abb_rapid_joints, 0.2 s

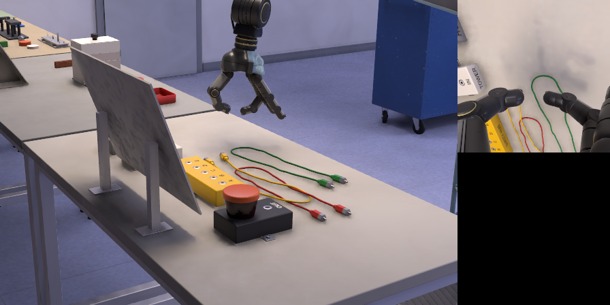R joints 9 58 19 105 -57 17 -134, 730 67 104, 15 3 -99, -98 -14 -16, 29, tips 0 -27 158, 30 123 159, 0 25 160, -30 123 159. Torso joints 715. Camera 1031 1957 647, -14 -94 -33, -99 15 0
MoveAbsJ [9.4,58.1,18.8,104.8,-57.0,16.8,-134.2], vmax, fine, tool0;
g_MoveTo 28.6;
Set_thumb [0.0,-27.0,157.9];
Set_index [30.3,122.9,158.7];
Set_middle [0.0,24.9,160.4];
Set_ring [-30.3,122.9,158.7];
Set_torso [714.7];

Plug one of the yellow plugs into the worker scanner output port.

MoveAbsJ [13.7,62.3,27.4,98.7,-52.9,26.1,-142.1], vmax, fine, tool0;
g_MoveTo 28.5;
Set_thumb [0.0,-26.9,158.2];
Set_index [30.3,125.4,156.3];
Set_middle [0.0,25.1,160.1];
Set_ring [-30.3,125.4,156.3];
